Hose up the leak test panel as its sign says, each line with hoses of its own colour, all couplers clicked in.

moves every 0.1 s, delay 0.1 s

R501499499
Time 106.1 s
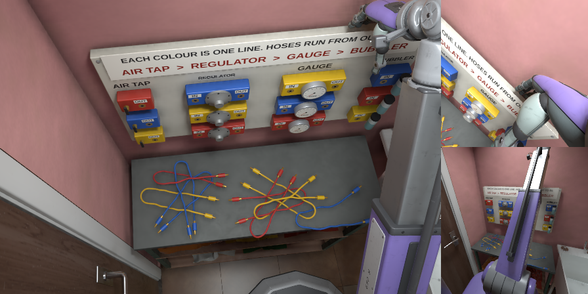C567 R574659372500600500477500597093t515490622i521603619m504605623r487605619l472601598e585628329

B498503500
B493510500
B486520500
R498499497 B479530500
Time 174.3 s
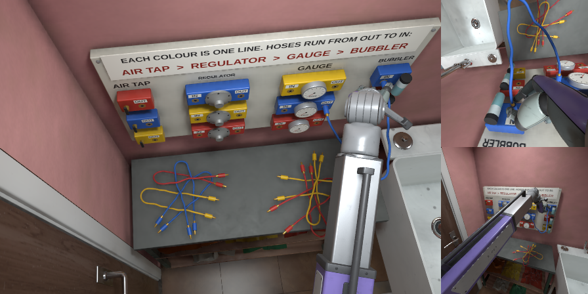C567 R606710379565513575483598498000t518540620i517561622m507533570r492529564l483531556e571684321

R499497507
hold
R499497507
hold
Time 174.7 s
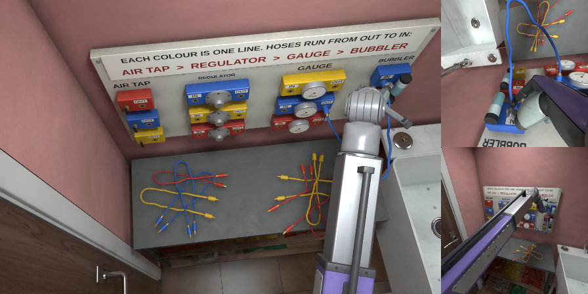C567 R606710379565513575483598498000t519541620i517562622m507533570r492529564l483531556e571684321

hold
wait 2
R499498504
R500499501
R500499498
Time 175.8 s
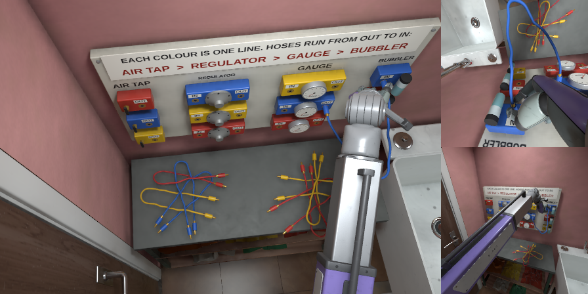C567 R606710378564513575483598498000t517539620i516561622m507533570r492529564l483531556e572684320

hold
Rt502517492i503480493r500500499
R500499499t501500500i501500500r500500501l501500500
Rt500499500i500501500r499500500l499500500
Rr500500499l499500500
Rt500500499i500499500r500500499l500500501
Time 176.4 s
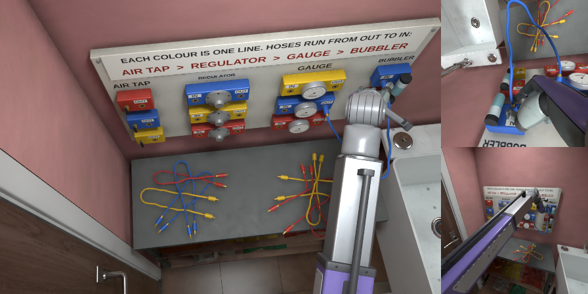C567 R606710378564513575483598498000t517537621i516563622m507533570r492529564l483531556e572684320

Rt500500499i500501500l501500500
R499499497t500495500i500504501m500500501r500500501l501500501
R498498494t499489501i499508501m500500503r500501507l500499505
R496498488i499506500m500502511r499501506l499501507
R495498482t499494501i499502500m500501507l499501510
R494493477i500499500m499502510r499501507l500502509
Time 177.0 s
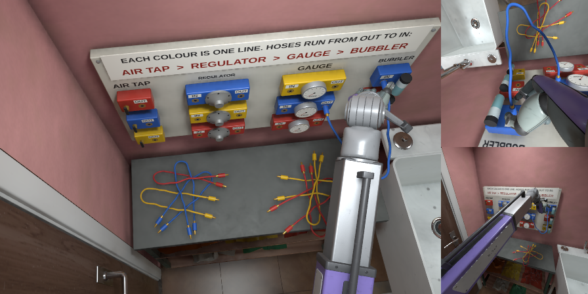C567 R605710376564513575483598498008t516528621i515570623m507533574r492529570l483530560e571684318

R494484474m499502507r500501507
R496483478i500499500m500502507r500501504
R499490487m500501503r500501502l500501502
Rm500501502l500501502
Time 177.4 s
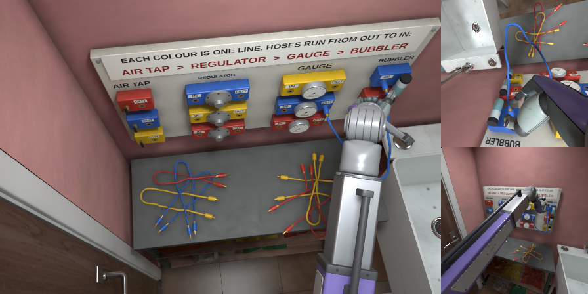C567 R603706367564513576483598498011t516526622i515569623m506535585r492531577l482532569e569681309

hold
hold
R493501490500500502500t499501500i500499500
R486504481500500505500
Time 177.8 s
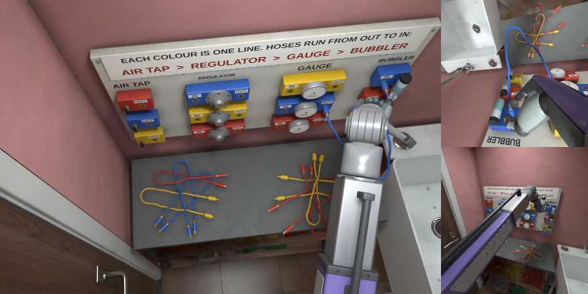C567 R603705366564513575483598498011t516526622i515569623m506536586r491532578l482533570e569680308

R477510473500499509500
R473516473501499513500t500501500
R470524473500500516500
R469530475500500518500
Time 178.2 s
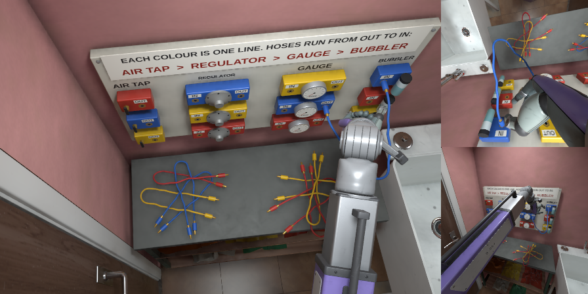C567 R594710357562519576472596499010t515527622i515568623m506536587r491532578l482533570e565682299

R471535478500500519500
R474540481500501520500
R479544484499502520500
R482547487499503520500
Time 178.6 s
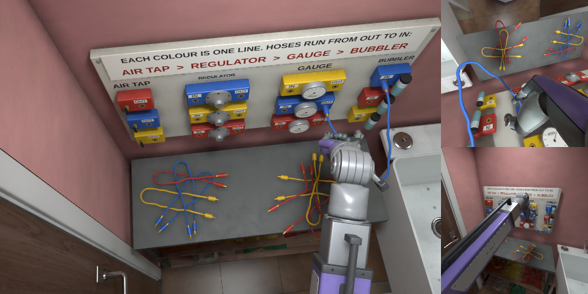C567 R582724348556534576448586500009t515527622i515568623m506536587r491532578l482533570e563690290

R486550490499504520500
R490552492499504520500
R495552495499504519500
R498553498499505519500
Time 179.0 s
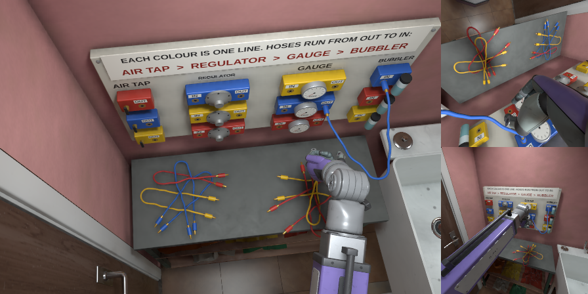C567 R576745344549548573427569503009t515527622i515568623m506536587r491532578l482533570e565705286

R501553502498505518500
R504552504498506518500
R508553507498506518500
R511551510498507518500
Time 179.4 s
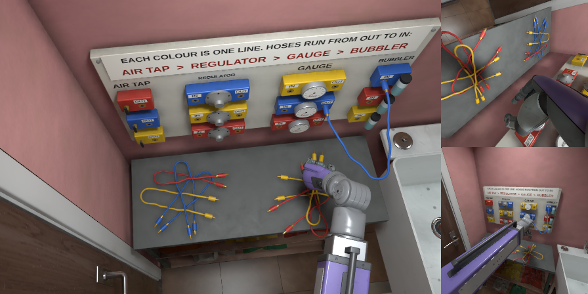C567 R575767345540561568413548508009t515527622i515568623m506536587r491532578l482533570e572722286

R515550515497507518500
R518546519497507518500
R521542523497508517500
R523538525497508516500
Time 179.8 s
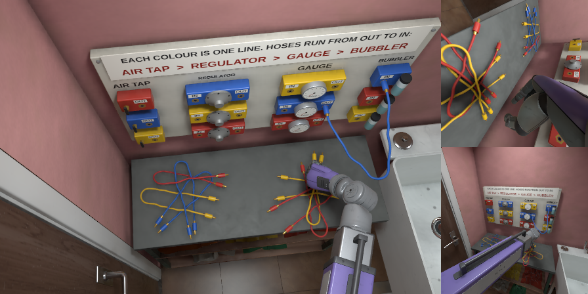C567 R580788350530572563405525516009t515527622i515568623m506536587r491532578l482533570e584740293

R523532526497508515500
R521527526497507513500
R517520522498505509500
R512516518499503506500
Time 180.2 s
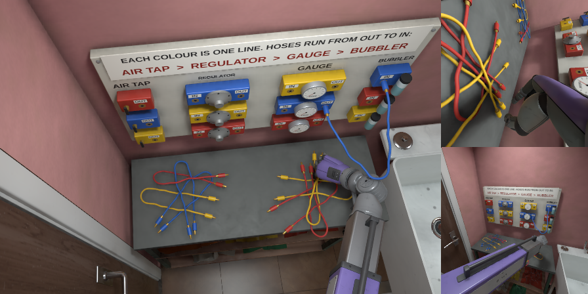C567 R589802361520580557404505526009t515527622i515568623m506536587r491532578l482533570e597754305

R506508510
hold
R500499499500500500500
hold
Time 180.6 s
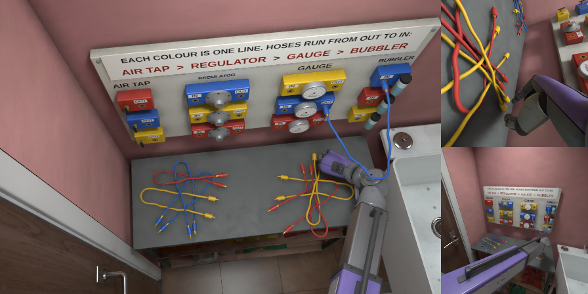C567 R592807366517581556404500529009t515527622i515568623m506536587r491532578l482533570e602758310

hold
R496506505497501499500
R494514510494501498500
R495519513493501498500
R498519513495501498500
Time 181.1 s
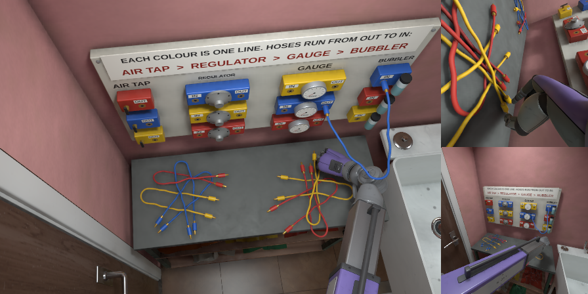C567 R591810367518583552405502530009t515527622i515568623m506536587r491532578l482533570e600760313

R501516510
R502512507
R502507503
R501503501
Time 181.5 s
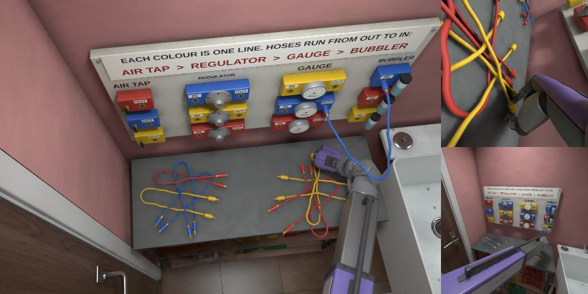C567 R591817372520585548405505531009t515527622i515567623m506536587r491532578l482533570e600764320

hold
hold
R497501501
R494500502
R495502502
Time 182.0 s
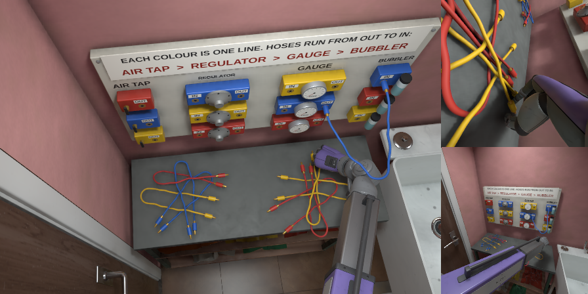C567 R591817372520585549405505530009t515527622i515567623m506536587r491532578l482533570e600765320

R497504501
Ri500504500
hold
Ri499505500
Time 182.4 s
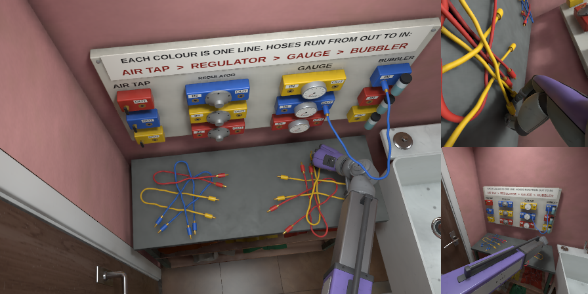C567 R590817373520585549405505531008t515527622i515565622m506536587r491532578l482533570e599765320

Ri499505501
Ri499506501
Rt500503500i500505501
Rt500505500i500501500
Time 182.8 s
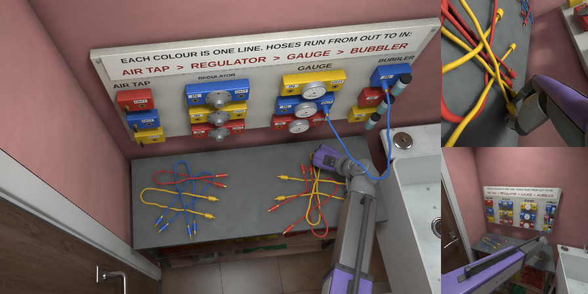C567 R590817373520585549405505531008t515528622i515565622m506536587r491532578l482533570e599765320

Ri500498500
Rt500504500
Rt500504500i500499500
Rt500504500i500497500
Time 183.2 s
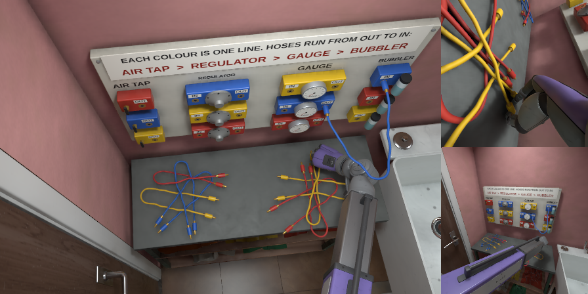C567 R590817373520585549405505531003t515532622i515564622m506536587r491532578l482533570e599765320

Rt501504500i501495499
Rt501504500
Rt501502500
Ri500503500
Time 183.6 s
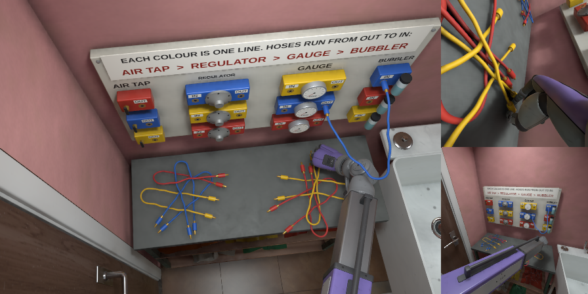C567 R590817373520585549405505531000t514535622i516563622m506536587r491532578l482533570e599765320

Rt502512495i501492498m500499498r500499497l501499499
Rt503522490i503481495m500498496r500499496l501499496
Rt504526487i505473491m500498496r500499496l502499496
Rt504523488m500498496r500499496l502499496
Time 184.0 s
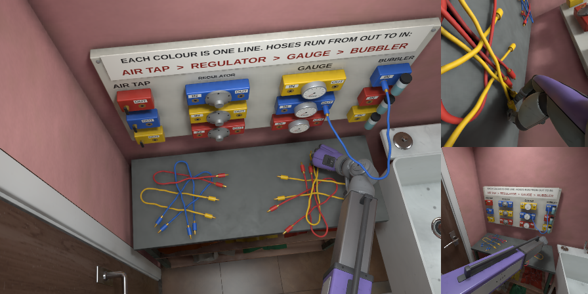C567 R590817373520585549405505531000t515539621i516563622m506536585r492531576l482532568e599765320

Rt504524488i505473490m500498496r500499496l501500496
R501503499m500498496r500499496l501499496
R501501499m501499496r500499496l501499496
R501498499t503524488m501499496r500499496l501500496
R501493500i505473490m500499496r500499496
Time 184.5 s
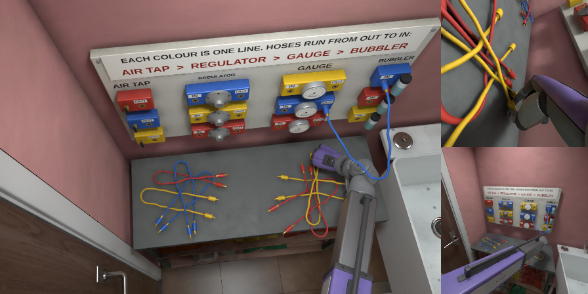C567 R590817373520585549405505531000t515539621i516563622m506534580r492529571l484530562e599765320

R500485500t503521490i504476492m500499496r500499496l500500498
R499479499t501513495i502485496m500499496r500500496l500500498
R499476499t501510497i502488497m500499496r500500496
R500480499m500499496
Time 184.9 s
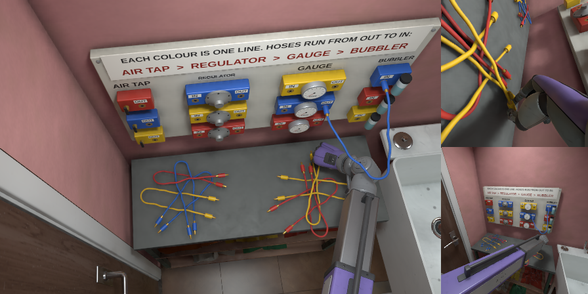C567 R590812373520585548405505531000t515539621i516563622m507533575r492528567l483530558e599760320

Rm500500496r500500497
hold
hold
hold
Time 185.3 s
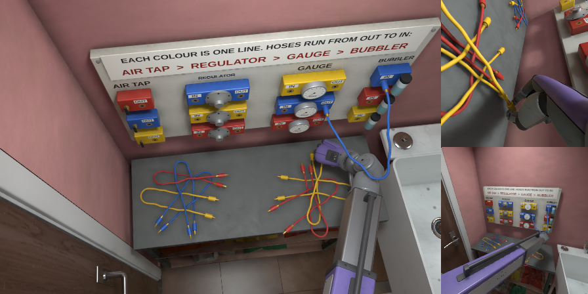C567 R590807373520585548405505530000t514537622i516562622m507532571r492528565l483531556e598756320

R500498499504500499500
R500496498509499497500
R499494497513499495500
R498493496515499494500
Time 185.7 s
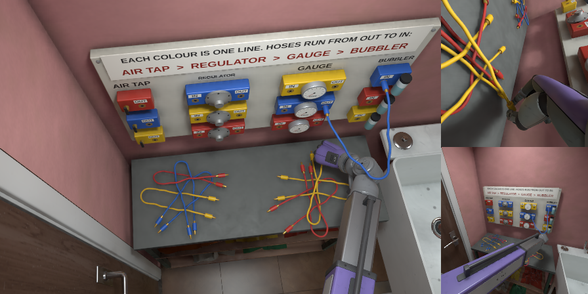C567 R590806373522581555405505530000t514537622i516562622m507532571r492528565l483531556e598757318

R498492496517499493500
R498491495518499492500
R497489494518498490500
R495486494516498489500
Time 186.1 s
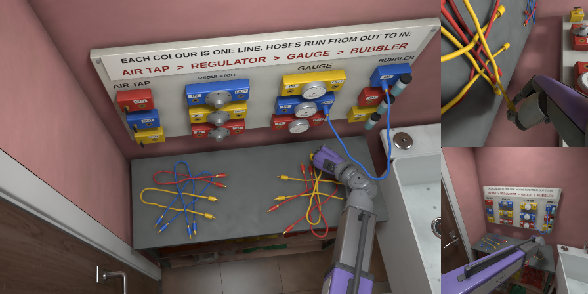C567 R589802372529563572405508530000t514537622i516562622m507532571r492528565l483531556e594759308

R494483493514498487500
R493480491513498485500
R491477490510497484500
R489473490507497482500
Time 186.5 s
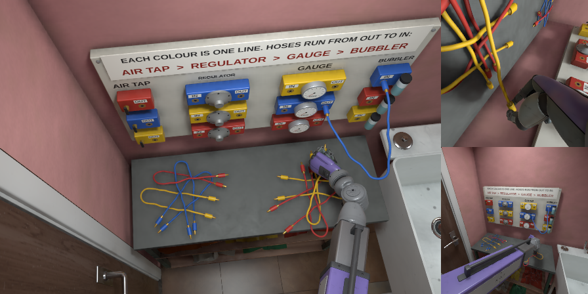C567 R587795369537542583407521530000t514537622i516562622m507532571r492528565l483531556e587759299

R488469490504497481500
R487465489502498481500
R485462489500498481500
R485460490499499481500
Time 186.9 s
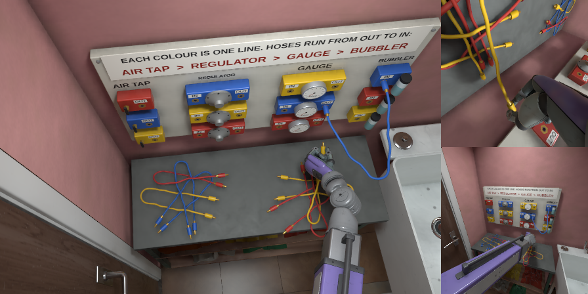C567 R582781365542527586414544528000t514537622i516562622m507532571r492528565l483531556e578749293

R483456490498499480500t502512495m500500499
R482453491498500480500t502515494i502486496
R482450491497501481500t502518492i502483495
R482449492497501481500t502520491i503480494
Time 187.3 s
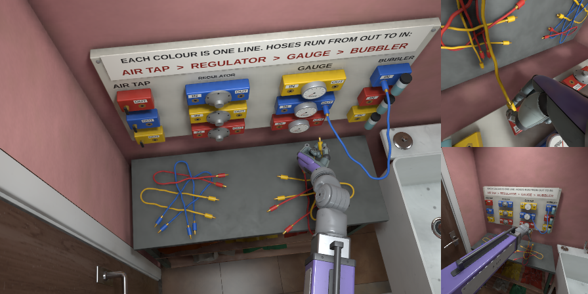C567 R575763362547518586429566525000t515538622i516562622m507533570r492528565l483531556e566734289

R482448493497501482500t502522490i504477493
R482447495497502483500t503524489i505474491
R482446496497502483500t503525488i505473490
R483446496498502484500t503526487i505474490
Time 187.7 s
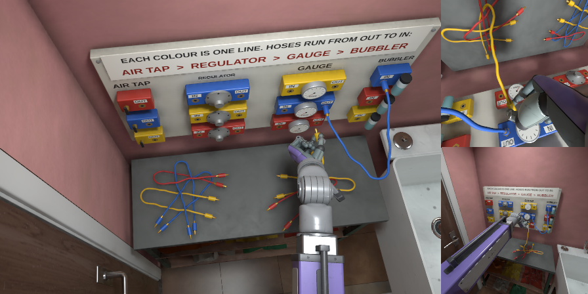C567 R568742359552510585448583522000t516538622i516562622m507532570r492528565l483531556e554717288

R483445497498502485500t502526487
R484446498499503486500
R484446499499503487500
R485446499499503487500
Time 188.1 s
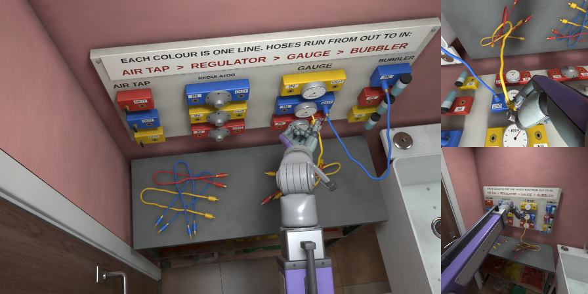C567 R561719358556502583467592521000t516538622i516562622m507532570r492528565l483531556e542700289

R485446499499503488500
R485445500499503488500
R486444501499503489500
R488444502499503490500
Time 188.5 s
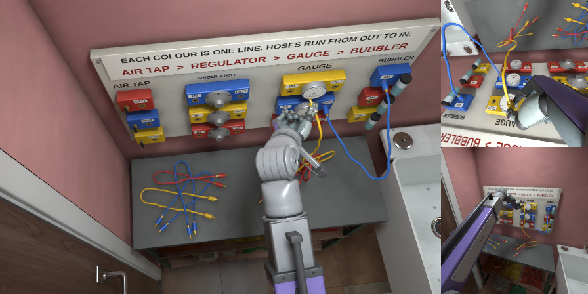C567 R554697358559494581483597519000t516539622i516562622m507532570r492528564l483531556e532684291

R490445503499503490500t501524488i505472490
R492447504499504491500
R496454505498503493500
R502464506497502495500
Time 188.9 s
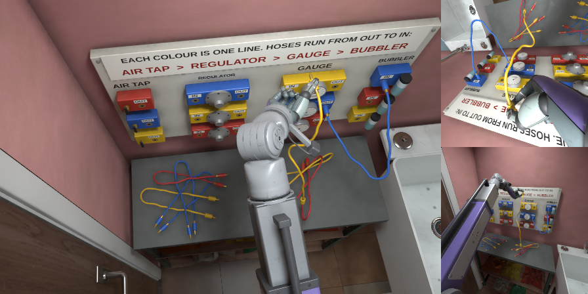C567 R550675360561489578497598517000t515538622i516561622m507532570r492528564l483531556e523667296

R511480507497501498500
R518498507496499501500
R525517507496497503500
R529531506495495504500
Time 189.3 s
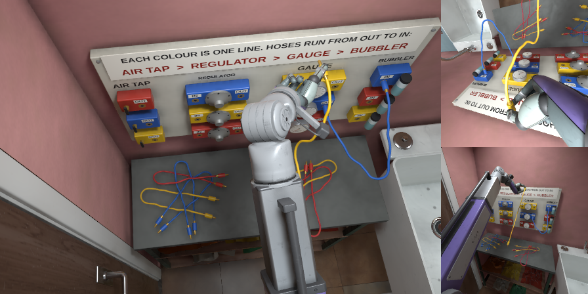C567 R555670363561492579498599512000t515538622i516561622m507532570r492528564l483531556e525658301

R530540505495494505500
R531545504495494506500
R530547504496494506500
R528548505496493505500
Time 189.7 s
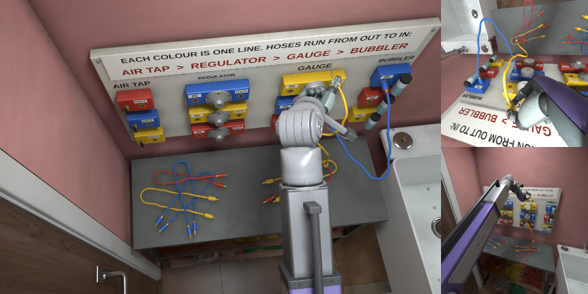C567 R566687365555501583490599505000t515538622i516561622m507532570r492528564l483531556e538668302

R525544505496493505500
R522539506497494504500
R516530508498495503500
R511522510498496502500
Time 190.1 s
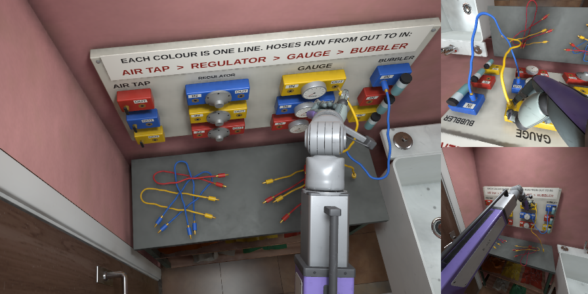C567 R576704368547507588484599500000t515538622i516561622m507532570r492528564l483531556e551681302

R506511507
Rt501522490i504477492
Rt499514495i502485496
Rt499510496i502489497
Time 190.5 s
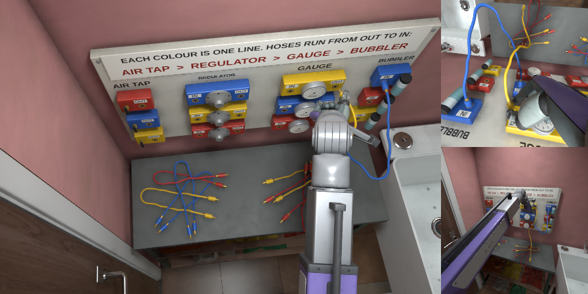C567 R578709371545509589483599498000t515538622i516561622m507532570r492528564l483531556e555685305

Rt499511496
hold
hold
hold
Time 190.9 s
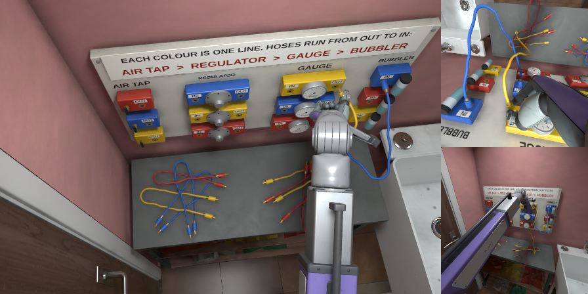C567 R578709370545509589483599498000t514537622i516561622m507532570r492528564l483531556e555685305

hold
hold
hold
hold
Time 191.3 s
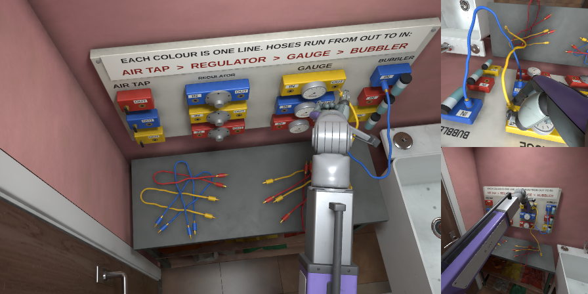C567 R578709370545509589483599498000t514537622i516561622m507532570r492528564l483531556e555685305

hold
hold
hold
hold
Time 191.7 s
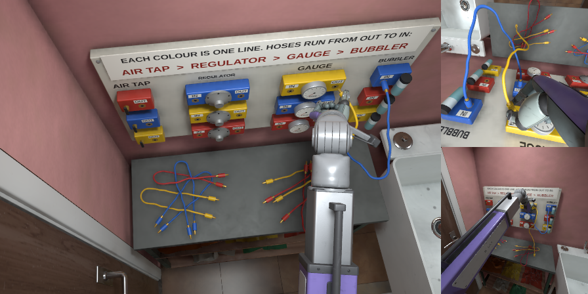C567 R578709370545509589483599498000t514537622i516561622m507532570r492528564l483531556e555685305

hold
hold
hold
R501505503
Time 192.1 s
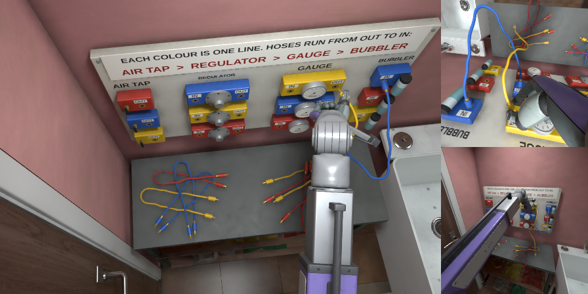C567 R578709370545509589483599498000t514537622i516561622m507532570r492528564l483531556e555685305

R500509506
R500507507
R499502504
R497498502
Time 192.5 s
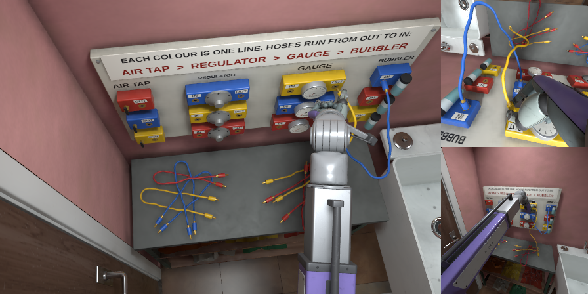C567 R578712373545509589483599498000t514537622i516561622m507532570r492528564l483531556e555687306

R496496500t501512495
R497496500
R498498501
hold
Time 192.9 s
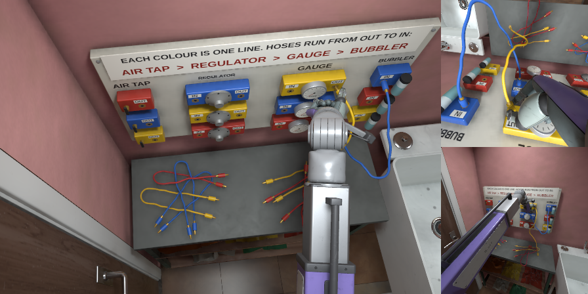C567 R576711373545509589483599498000t515537622i516561622m507532570r492528564l483531556e554686307

R500499500
hold
hold
hold
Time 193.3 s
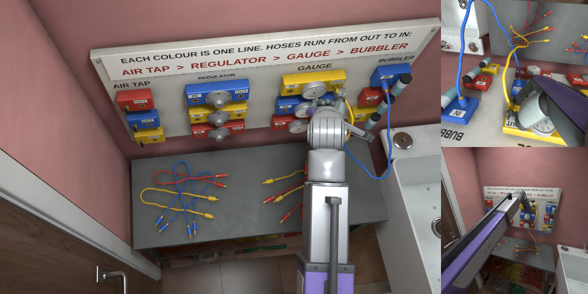C567 R576711374545509589483599498000t515537622i516561622m507532570r492528564l483531556e554686308

R500499499
R499499499500499500500
R498499499500498500500
R497498499
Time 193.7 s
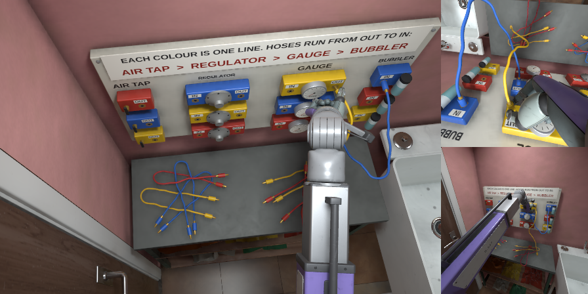C567 R576711374544509589483599498000t515537622i516561622m507532570r492528564l483531556e554686308

R496498499501498500500
R496498501t500515494i502486496
R498497504t500517493i502483495
R500497506t500519492i503480493
